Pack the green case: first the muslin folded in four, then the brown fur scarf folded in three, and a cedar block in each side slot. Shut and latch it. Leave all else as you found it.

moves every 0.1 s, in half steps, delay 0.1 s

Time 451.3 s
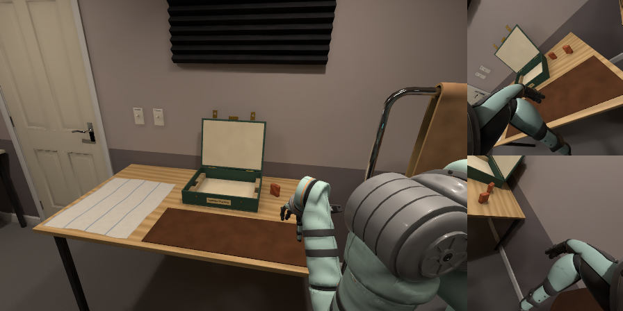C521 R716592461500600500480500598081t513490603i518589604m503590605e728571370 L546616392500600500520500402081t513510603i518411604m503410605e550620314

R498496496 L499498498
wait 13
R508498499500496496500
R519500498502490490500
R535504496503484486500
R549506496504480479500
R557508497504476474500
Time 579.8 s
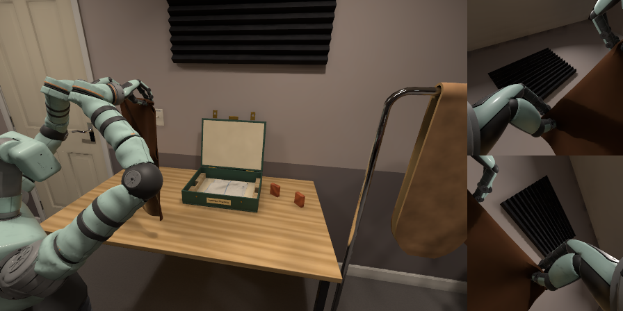C521 R426526448542560568531420551002t516526605i519542605m502539606e445564368 L391526477559560554456580460003t511475604i518460605m507459607e310567480

R497484497504500498500 L497484497
hold
hold
hold
hold
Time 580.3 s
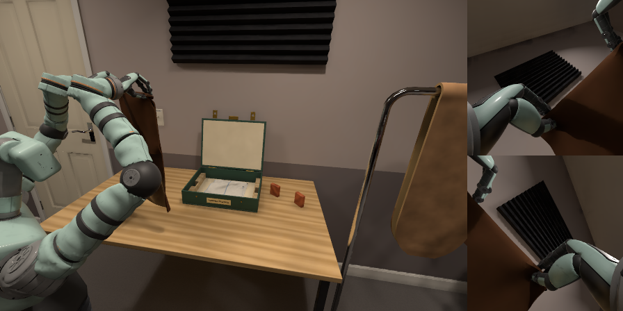C521 R426522448542558570530418549002t516526604i519542605m502539606e444563368 L390522477560557556458582461003t511474604i518460605m507458607e311565479

hold
L497498497
R495498498 L495498498
hold
R495496498
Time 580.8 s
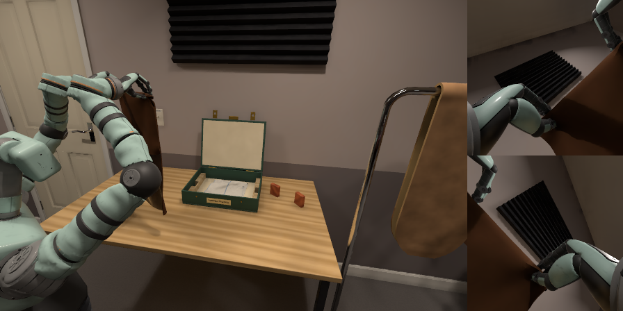C521 R425523448542558570530418549002t516526604i519542605m502539606e444563368 L390523477560557556458582461003t511474604i518460605m507459607e311565479

L497496497
hold
hold
hold
hold
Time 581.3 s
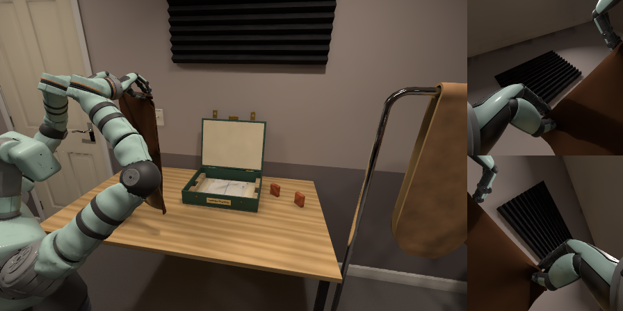C521 R425523448542558570530418549002t516526604i519542605m502539606e444563369 L390523477560557556458582461003t511474604i518460605m507458607e311565479

hold
hold
hold
hold
hold
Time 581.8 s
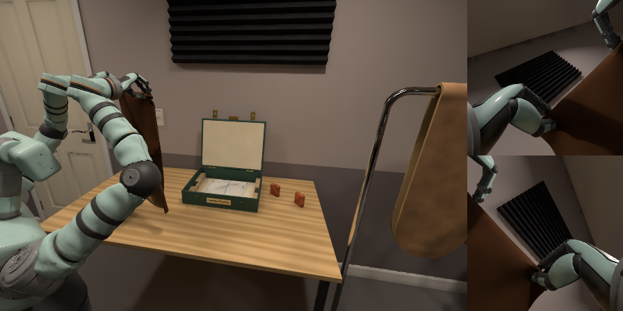C521 R425523448542558570530418549002t516526604i519542605m502539606e444563369 L390523477560557556458582461003t511474604i518460605m507458607e311565479

hold
hold
hold
hold
hold
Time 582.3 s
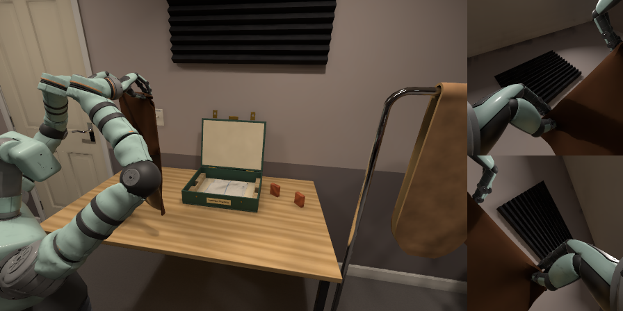C521 R425523448542558570530418549002t516526604i519542605m502539606e444563369 L390523477560557556458582461003t511474604i518460605m507458607e311565479

hold
hold
hold
hold
hold
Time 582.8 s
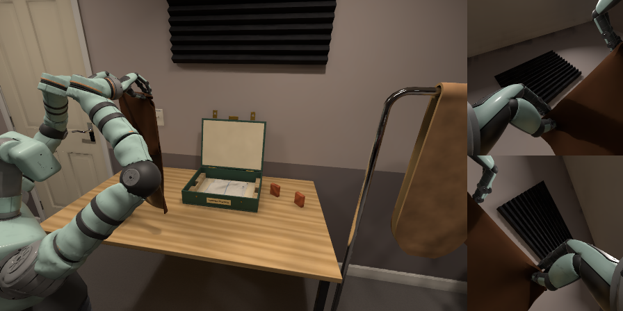C521 R425523448542558570530418549002t516526604i519542605m502539606e444563369 L390523477560557556458582461003t511474604i518460605m507458607e311565479

hold
hold
hold
hold
hold
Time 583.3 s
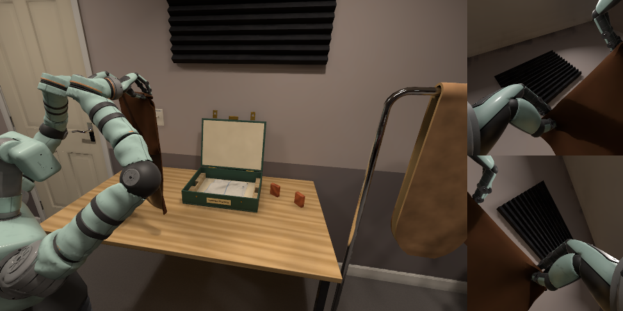C521 R425523448542558570530418549002t516526604i519542605m502539606e444563369 L390523477560557556458582461003t511474604i518460605m507458607e311565479

hold
hold
hold
B502497502
B505490506
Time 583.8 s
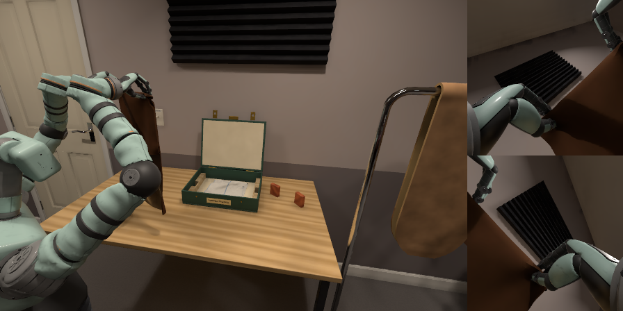C521 R425523448542558570530418549002t516526604i519542605m502539606e444563369 L390523477560557556458582461003t511474604i518460605m507458607e311565479

L503498497 B509483510
B512476514
B516469519
B519463523
B522458525
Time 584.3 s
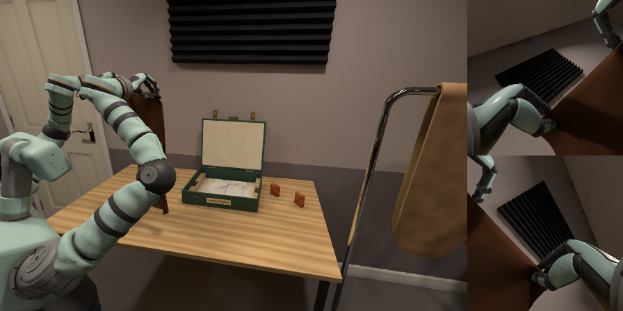C521 R432522451539558572527418551002t516526604i519542605m502539606e456563372 L396523477558557559460582459003t511474604i518460605m507458607e317566476

B525454528
B527449531
B529446533
B531443535
B532440536
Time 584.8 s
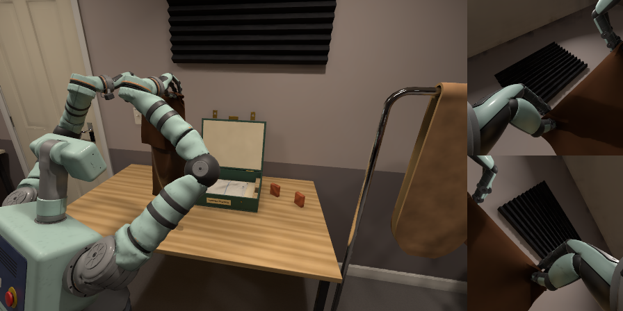C521 R451523457530558576522418553002t517526604i519542605m502539606e483563382 L412523480551557565465582455003t510474604i518460605m507458607e334566470

B533439537
B533439537
L497496497500498500500 B533439537
B533440536
L497498499500500500500 B531443535
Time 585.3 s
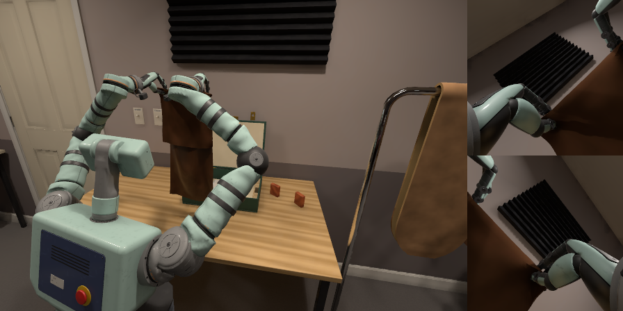C521 R474523469519558579514418556002t517526605i519542605m502539606e516563398 L432523485540557572472582450003t510474604i518460605m507458607e356565464

B529446533
L492496497 B527449531
B525453529
B523458526
R495496498 B520463522
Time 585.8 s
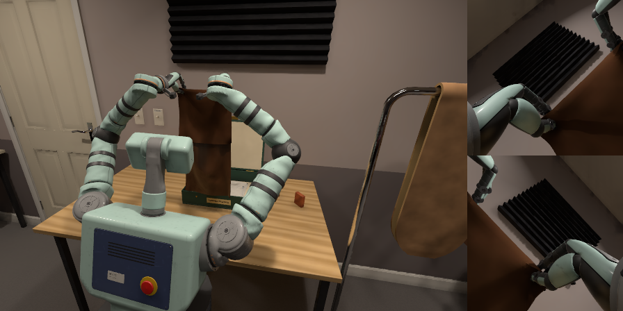C521 R493523482509558581507418557002t517526605i519542605m502539606e543563417 L449523493531557576478582447003t510474604i518461605m507458607e376565462

B516469518
B512476514
B509482511
B506489507
hold
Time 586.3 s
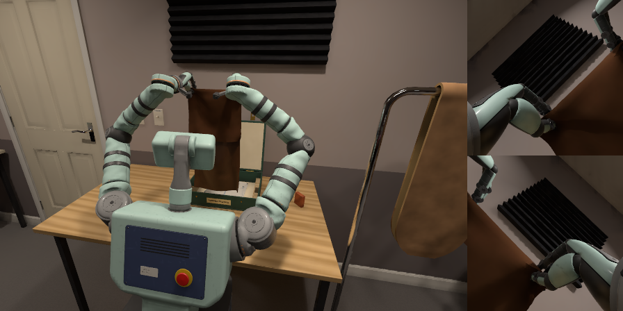C521 R502523490504558582503418557002t517526605i519542605m502539606e556563428 L458523498526557578482582446003t509474604i518461605m507458607e386565462

hold
hold
hold
hold
hold
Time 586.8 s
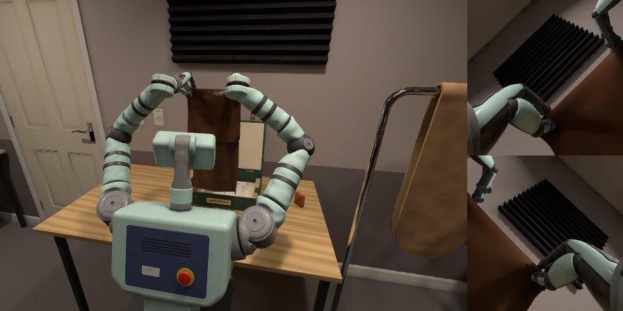C521 R502522490503557582503418557002t517526605i519542605m502538606e557563429 L457522498526557578482582446003t509474604i518461605m507458607e387565462

hold
hold
hold
hold
hold
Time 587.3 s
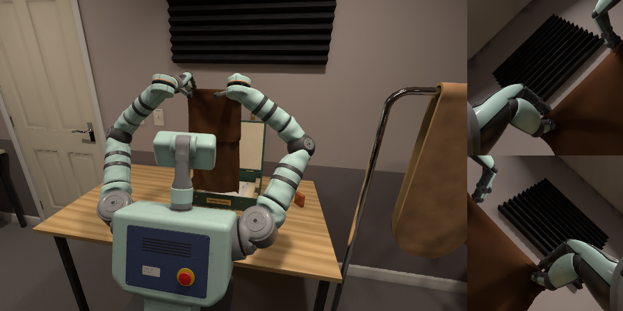C521 R502523490503558582503418557002t517526605i519542605m502538606e557563429 L458523498526557578482582446003t509474604i518461605m507458607e387565462

hold
hold
hold
hold
hold
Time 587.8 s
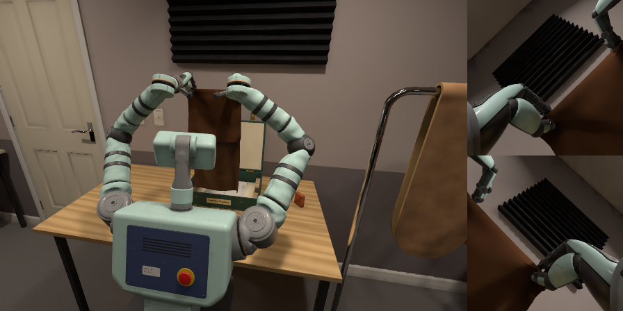C521 R502523490503558582503418557002t517526605i519542605m502538606e557563429 L458523498526557578482582446003t509474604i518461605m507458607e387565462

hold
hold
hold
hold
hold
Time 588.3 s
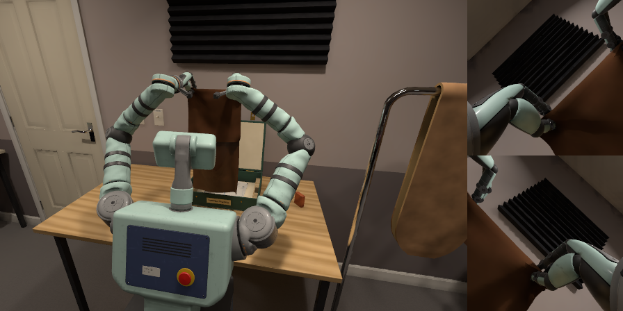C521 R502523490503558582503418557002t517526605i519542605m502538606e557563429 L458523498526557578482582446003t509474604i518461605m507458607e387565462

hold
hold
hold
hold
hold
